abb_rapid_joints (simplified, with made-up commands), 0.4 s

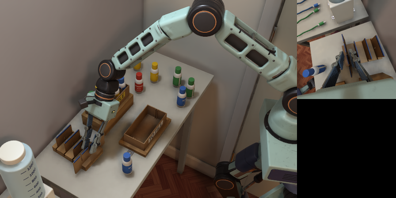R joints 12 54 12 84 33 37 -97, 659 84 78, 21 46 -86, 91 -42 0, 22. Torso joints 371. Camera 373 817 1153, 8 -67 -74, -99 -15 3
MoveAbsJ [12.3,54.0,11.7,84.0,33.2,37.3,-97.0], v10, fine, tool0;
g_MoveTo 21.6;
Set_torso [371.2];

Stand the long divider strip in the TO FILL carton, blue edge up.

MoveAbsJ [12.3,54.1,11.7,84.0,33.2,37.1,-97.1], v10, fine, tool0;
g_MoveTo 0.0;
